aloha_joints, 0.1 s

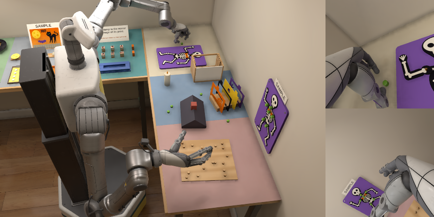R joints -9 26 54 144 -122 60 -93, 434 -403 295, 84 54 3, 54 -84 0, 104, tips 9 -10 133, 25 112 135, 7 113 135, -11 113 131. L joints 67 83 -87 75 -104 32 -140, 682 556 23, 7 2 -100, -95 -32 -7, 23, tips 15 -23 122, 17 -78 123, 6 -47 80, -11 -43 71. Torso joints 634. Base. Camera 148 -1020 1233, 16 64 -75, 97 -25 0
[1.162, 1.444, -1.514, 1.308, -1.810, 0.556, -2.435, 0.22, 0.015, -0.023, 0.122, 0.017, -0.078, 0.123, 0.006, -0.047, 0.080, -0.011, -0.043, 0.071, -0.158, 0.452, 0.941, 2.512, -2.121, 1.041, -1.623, 1.00, 0.009, -0.010, 0.133, 0.025, 0.112, 0.135, 0.007, 0.113, 0.135, -0.011, 0.113, 0.131, 0.634, 0.000, 0.000, 0.000]

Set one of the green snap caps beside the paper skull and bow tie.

[1.160, 1.443, -1.514, 1.309, -1.813, 0.554, -2.432, 0.20, 0.015, -0.025, 0.122, 0.017, -0.076, 0.123, 0.006, -0.047, 0.080, -0.011, -0.043, 0.071, -0.157, 0.452, 0.941, 2.512, -2.121, 1.041, -1.623, 1.00, 0.009, -0.010, 0.133, 0.025, 0.112, 0.135, 0.007, 0.113, 0.135, -0.011, 0.113, 0.131, 0.634, 0.000, 0.000, 0.000]
